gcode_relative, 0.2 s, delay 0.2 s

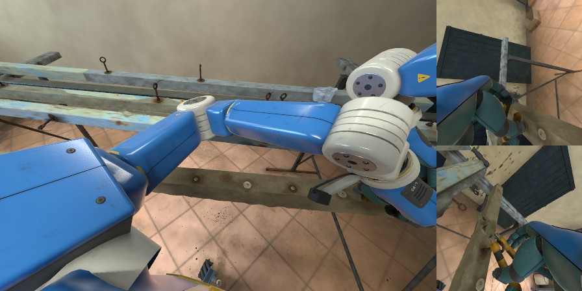R 454 -174 1198, -21 -4 -98, -4 -100 5, 57, tips 15 11 124, 21 83 125, 4 83 125. L 403 -165 1197, 52 -13 -85, 23 97 -1, 44, tips 14 -11 124, 21 -67 125, 4 -74 125. Camera 126 41 1508, 61 33 -72, 48 -88 0

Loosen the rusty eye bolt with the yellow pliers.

T1 G91 G1 X0.0 Y0.0 Z0.0 A0.0 B0.0 C0.0 S48.1
T1 M100 (thumb) -0.1 4.9 0.0
T1 M100 (index) 0.1 -4.8 0.0
T1 M100 (middle) -0.1 -3.8 0.0
T2 G91 G1 X0.0 Y0.0 Z0.0 A0.0 B0.0 C0.0 S29.6
